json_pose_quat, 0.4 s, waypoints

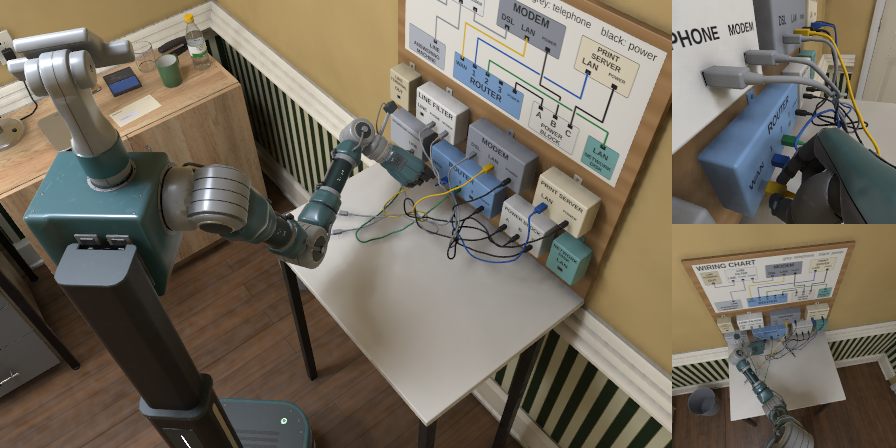R 500 -545 118, 38 -52 -76, -75 -65 7, 2, tips 15 36 123, 16 60 125, 7 45 62, -10 43 56, -22 42 51. Base. Camera -626 -486 1248, 64 11 -76, 8 -99 -8
{"arm": {"position": [0.500, -0.545, 0.118], "rotation": [0.172, 0.859, -0.378, 0.300], "gripper": 0.002, "thumb": [0.015, 0.036, 0.123], "index": [0.016, 0.060, 0.125], "middle": [0.007, 0.045, 0.062], "ring": [-0.010, 0.043, 0.056], "little": [-0.022, 0.042, 0.051]}, "base": [0.000, 0.000, 0.000]}

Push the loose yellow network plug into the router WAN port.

{"arm": {"position": [0.504, -0.547, 0.116], "rotation": [0.200, 0.836, -0.383, 0.338], "gripper": 0.001, "thumb": [0.017, 0.052, 0.117], "index": [0.019, 0.042, 0.118], "middle": [0.007, 0.045, 0.063]}, "base": [0.000, 0.000, 0.001]}
